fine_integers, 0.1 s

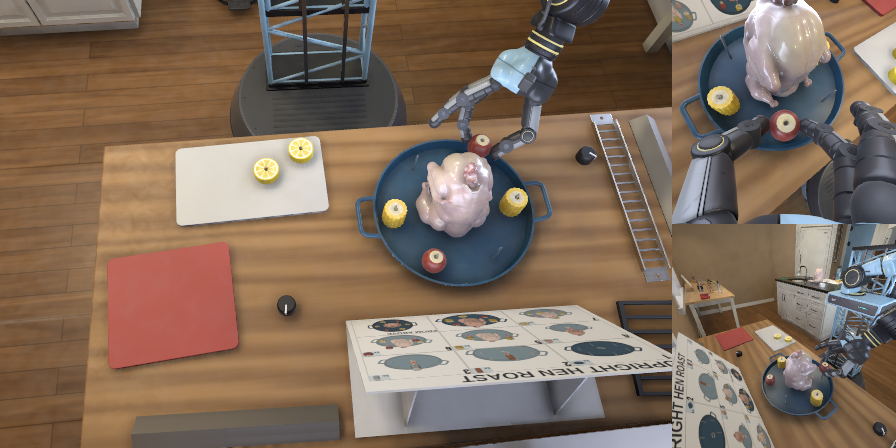R 593 271 88, 49 -42 -76, -58 -81 8, 38, tips 0 -31 176, 30 95 176, 0 30 178, -30 94 176. Camera 1119 -74 949, -40 6 -92, 8 100 3
59344,27147,8845,25960,-7828,9060,3774,0,-3097,17602,3034,9514,17639,0,3007,17786,-3034,9433,17616

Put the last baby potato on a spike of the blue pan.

59324,27140,8385,25959,-7827,9054,2303,0,-2258,17404,3034,9481,17653,0,1815,17486,-3034,9448,17670
